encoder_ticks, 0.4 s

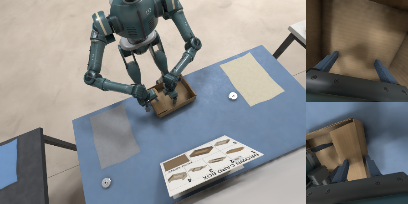R joints 68 35 -70 86 -96 82 44, 511 -116 850, -1 31 -95, 5 -95 -31, 45. L joints 63 8 -70 73 59 -96 -28, 498 9 795, 0 0 -100, 100 6 0, 99. Torso joints 344. Base. Camera 945 -194 1776, -43 7 -90, 40 91 -11
2820,2443,1250,3031,958,2982,2553,45,2759,2142,1253,2880,2725,959,1726,99,344,0,0,2048

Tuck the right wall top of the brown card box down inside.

2848,2396,1198,3014,897,3027,2600,45,2751,2140,1248,2869,2721,972,1719,100,343,0,0,2048
